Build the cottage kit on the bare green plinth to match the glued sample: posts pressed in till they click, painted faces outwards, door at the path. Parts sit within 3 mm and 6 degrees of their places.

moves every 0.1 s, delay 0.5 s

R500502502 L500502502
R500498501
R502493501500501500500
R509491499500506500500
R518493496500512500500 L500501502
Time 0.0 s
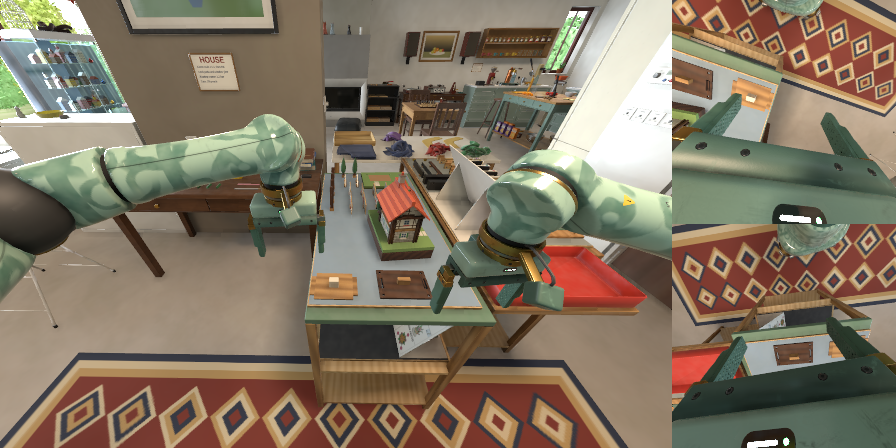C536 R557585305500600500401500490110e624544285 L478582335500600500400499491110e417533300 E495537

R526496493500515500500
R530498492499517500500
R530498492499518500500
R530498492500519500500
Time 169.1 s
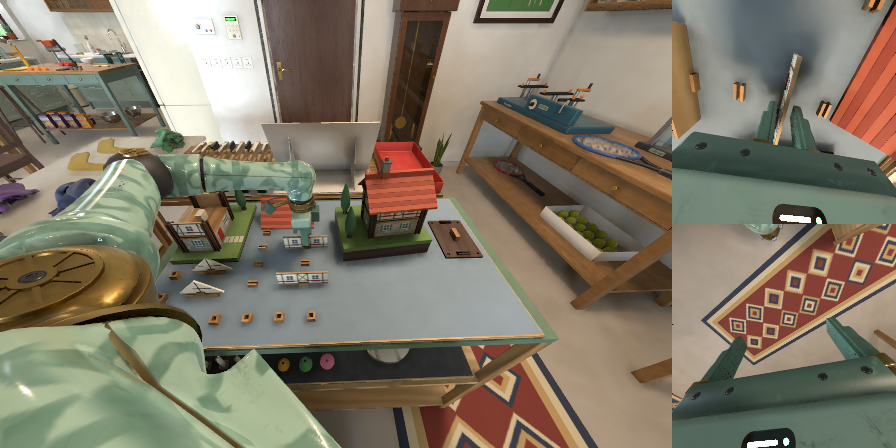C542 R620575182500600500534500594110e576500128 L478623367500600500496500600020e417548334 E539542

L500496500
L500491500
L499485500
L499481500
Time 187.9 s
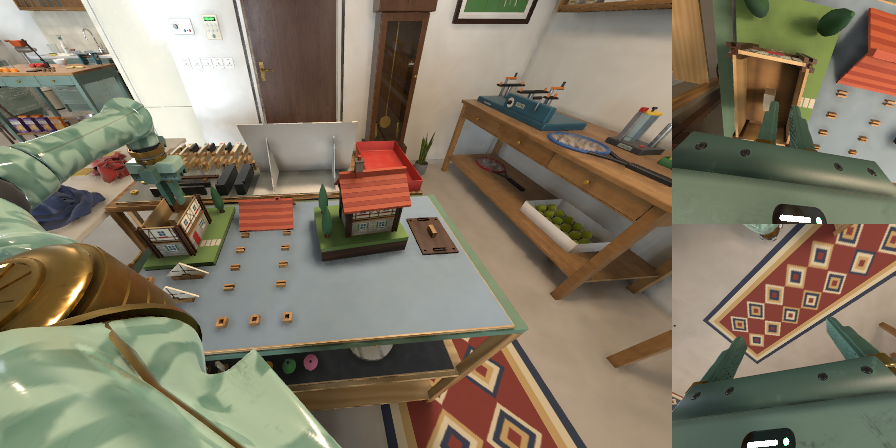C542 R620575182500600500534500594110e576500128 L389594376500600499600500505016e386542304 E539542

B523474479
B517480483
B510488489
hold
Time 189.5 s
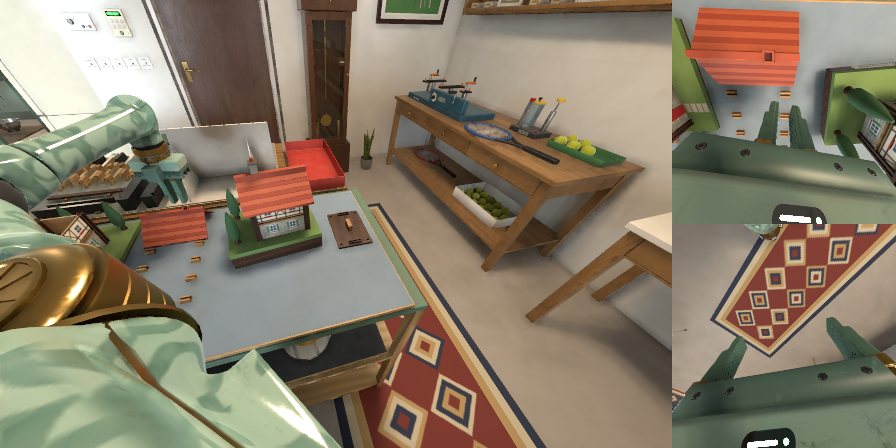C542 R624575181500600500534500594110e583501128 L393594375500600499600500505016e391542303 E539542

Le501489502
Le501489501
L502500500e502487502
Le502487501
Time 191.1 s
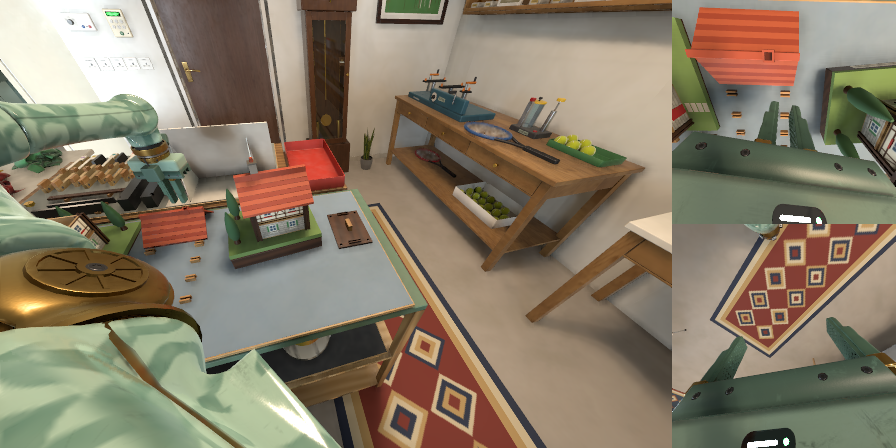C542 R624575181500600500534500594110e583501128 L393594375500600499600500505016e393523304 E539542

L503501500
hold
hold
L503494499e496509499
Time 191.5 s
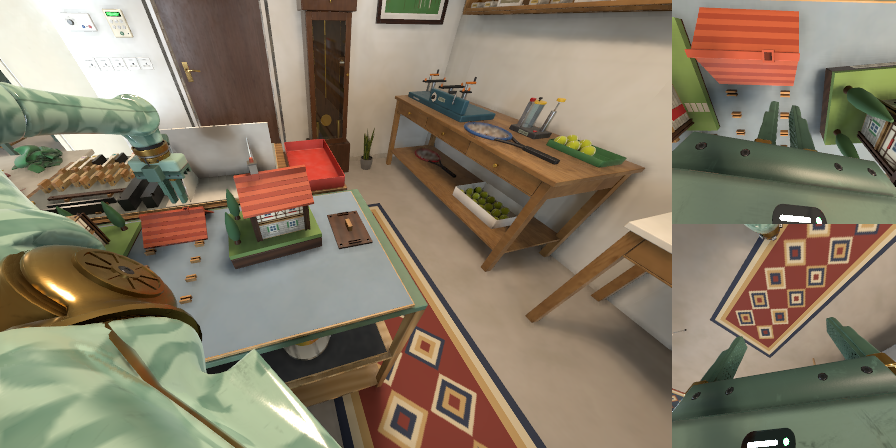C542 R624576181500600500534500594110e583501128 L393594375500600499600500506016e397515306 E539542

L505487498500500500509e494508496
L515482492500498500500
L527479485500496500511
L537477479500495500500
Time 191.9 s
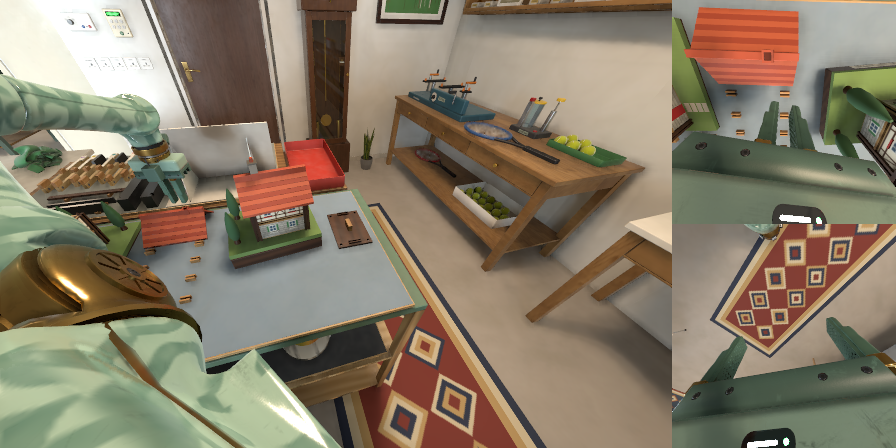C542 R624576181500600500534500594110e583501128 L393594375500600499600500506016e398513307 E539542

L543477476500494500512
L547478475500493500500
L548479475499492500509
L549482478499490499500
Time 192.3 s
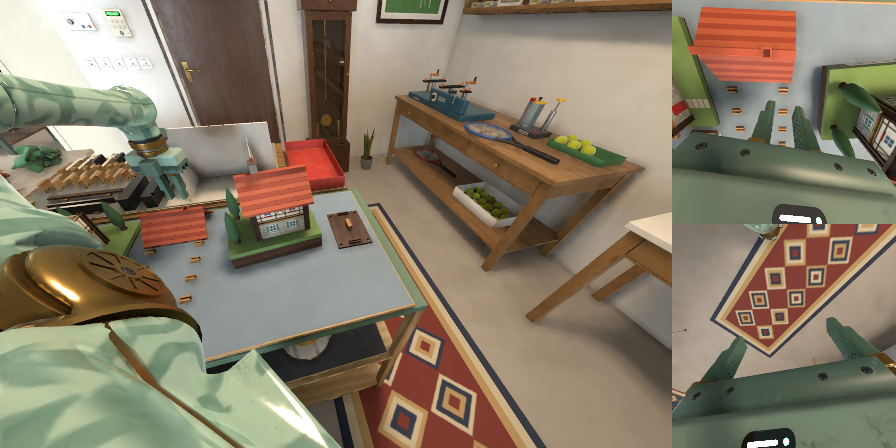C542 R624575181500600500534500594110e583501128 L396589374500600499600500507025e397512304 E539542

L552485482499488499507e508488497
L555490487499486499500e505497505
L553494491499485499500e503504510
L535497496500490499500e492516509
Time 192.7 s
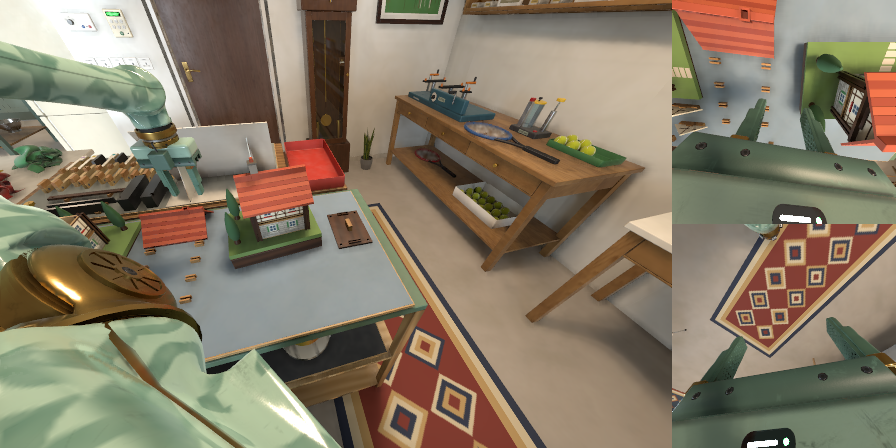C542 R624576181500600500534500594110e583501128 L412579364499600500599500515048e400500297 E539542

L514499500500496499500e479529504
Le474536503
Le477537503
Le480536502
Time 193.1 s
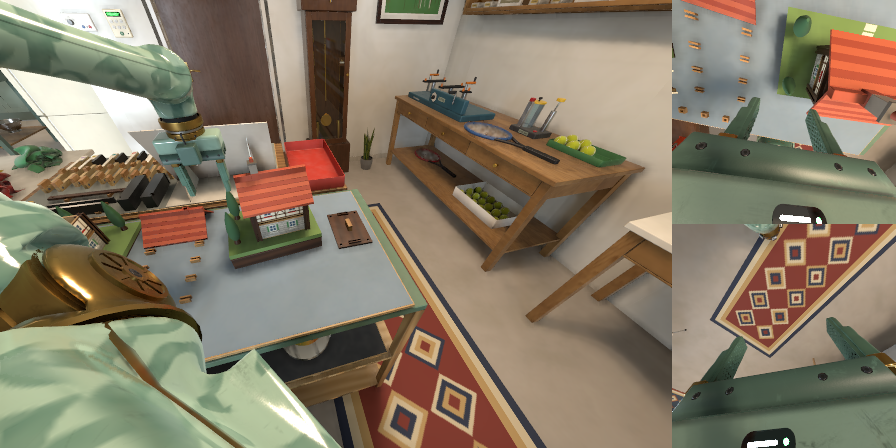C542 R624576181500600500534500594110e583501128 L433573356499600500595501532064e405492296 E539542

Le484535503
Le486533502
Le489531502
Le492527502
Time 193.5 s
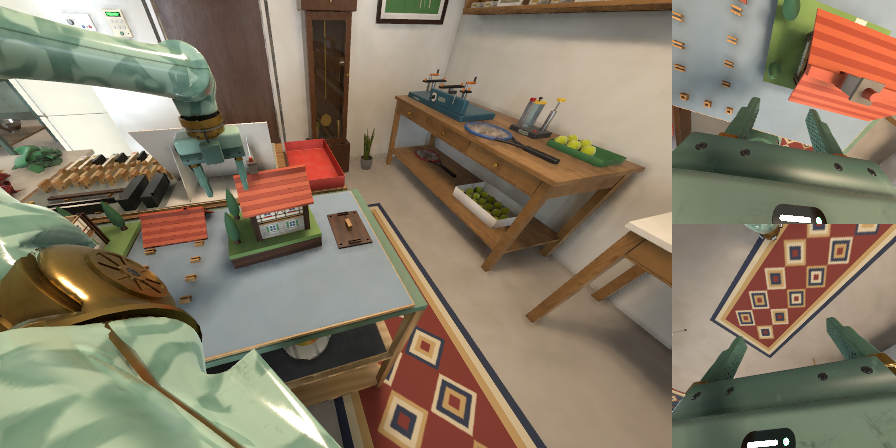C542 R624576181500600500534500594110e583501128 L441571355500600500591500540064e401500299 E539542

Le493523500
Le494523500
Le495520499
L503500500e496516498
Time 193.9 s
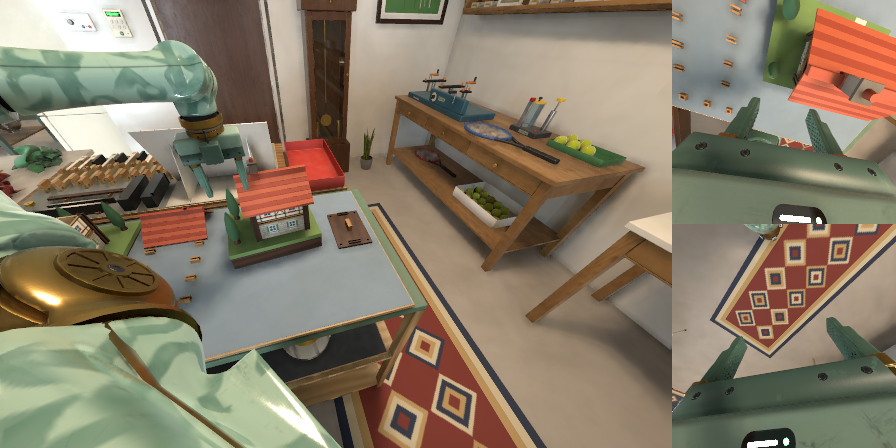C542 R624576181500600500534500594110e583501128 L441572355501600500592499540064e395514302 E539542

Le496514497
L513500501500496501505
L535502503500488500500
L552504506499481500497
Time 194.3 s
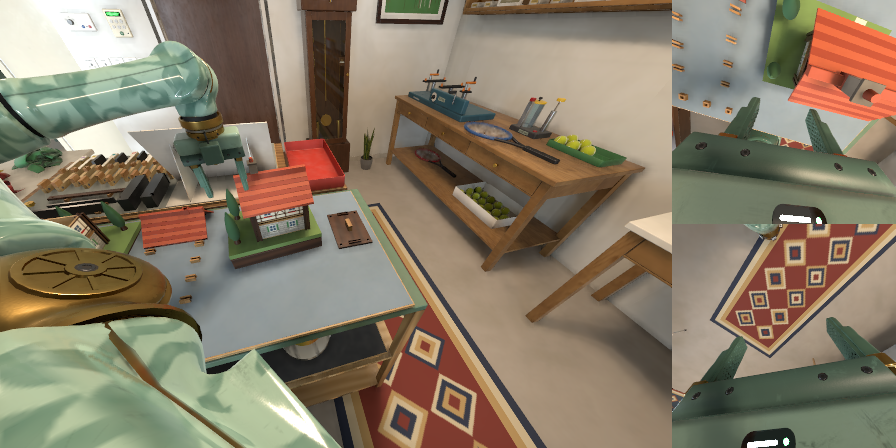C542 R624576181500600500534500594110e583501128 L441572355501600500592499540064e393526305 E539542

L558507509499478500500
L558509510500477500500e531520532
L556509510500477500500e532513527
L555509511500477500500e533510523
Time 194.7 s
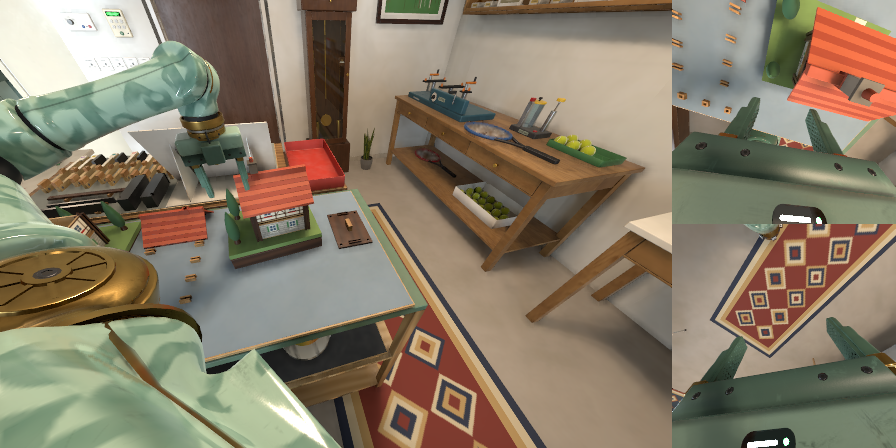C542 R624575181500600500534500594110e583501128 L443572355500600500591500542069e394532308 E539542

L554512513500477500500
L552515516500475500500
L550519520500473499500
L546522525500472499500
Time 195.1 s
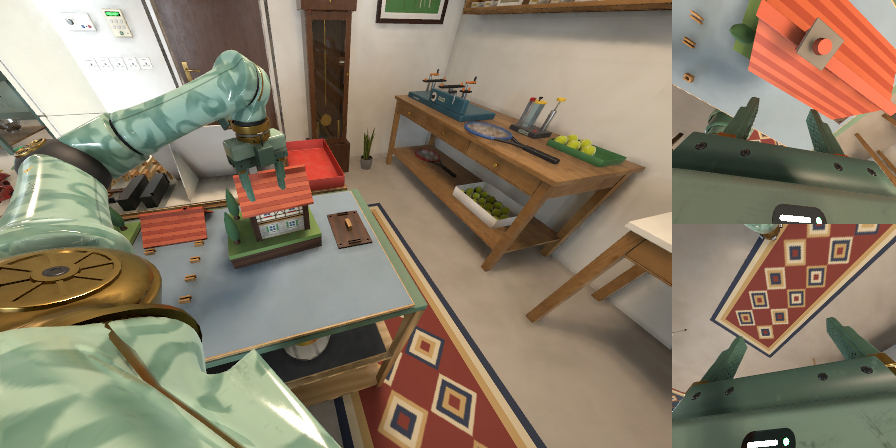C542 R624575181500600500534500594110e583501128 L465575358500600500574500567066e408541325 E539542

L540527529500471499500
L534531532500472499500
L529535532501473499500
L524540530501476499500e523523499
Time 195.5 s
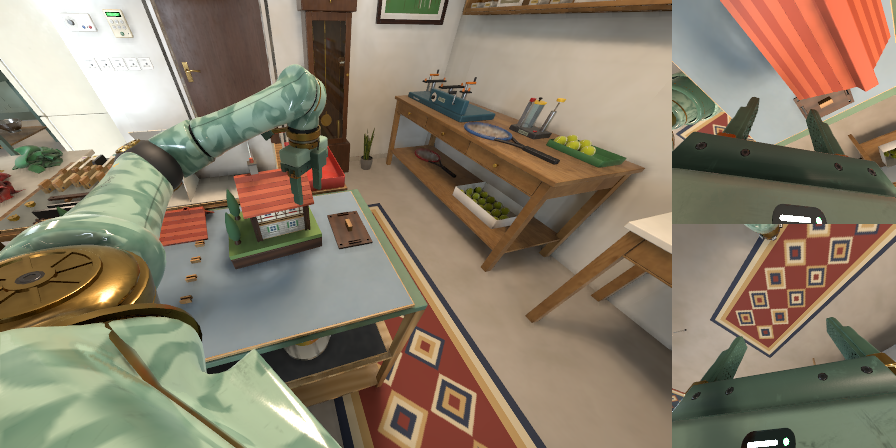C542 R624576181500600500534500594110e583501128 L488580364499600500547500588066e429546337 E539542

L518544524501481499500e518526497
L513548518501486500500
L507546512501491500500
L503540507
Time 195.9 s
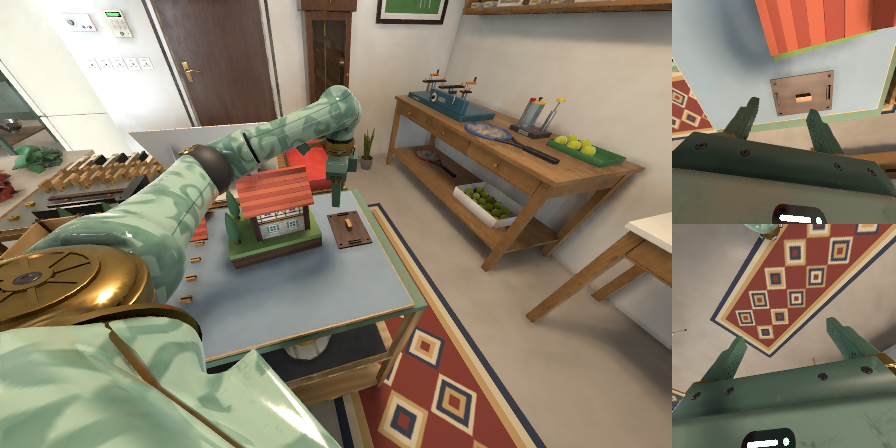C542 R624576181500600500534500594110e583501128 L505590376499600499507501600066e448551341 E539542

L501530504501498499500
L500518502
L500509501
hold
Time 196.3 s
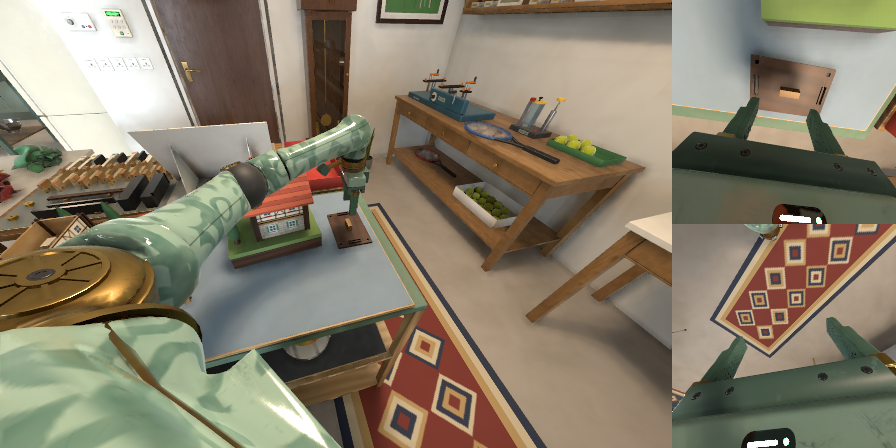C542 R624575181500600500534500594110e583501128 L513607386499600499479500598066e461559340 E539542

hold
hold
hold
L502502501
